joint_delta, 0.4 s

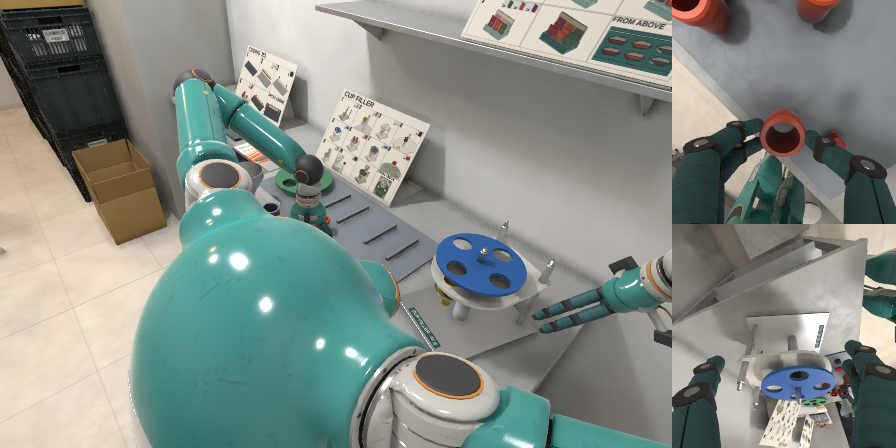R joints 81 90 -62 111 -63 71 58, 427 -255 251, 13 41 -90, -95 32 1, 126, tips 0 -75 145, 12 74 147, -12 74 147. L joints 93 95 -108 139 -99 62 21, 275 316 75, 0 0 -100, 74 -67 0, 42, tips 0 30 145, 12 -30 146, -12 -29 146. Torso joints 486. Base. Camera -175 -291 748, 53 58 -62, 76 -64 4

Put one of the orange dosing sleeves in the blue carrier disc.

R500500500499500500500500t500500500i500499500m500500500 L603509594498668616462485t500486496i500513497m500513497 B500500500
